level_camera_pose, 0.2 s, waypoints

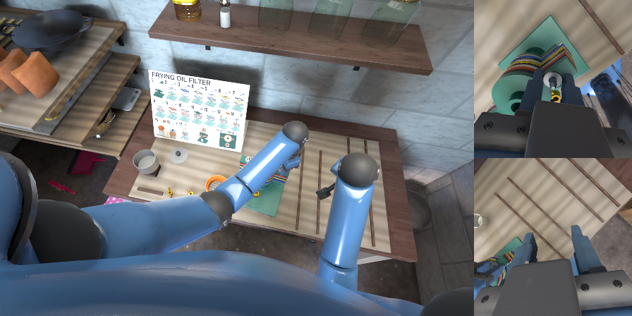R 337 623 283, 36 88 31, 65 0 -76, 50. L 170 756 385, 0 100 0, 35 0 -94, 28. Base. Camera 1734, 0 87 49, 100 0 0
R584656321536588531565500424050 L542689346500600500535500406028 B500500500

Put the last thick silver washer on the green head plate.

L543689347500600500535500406036
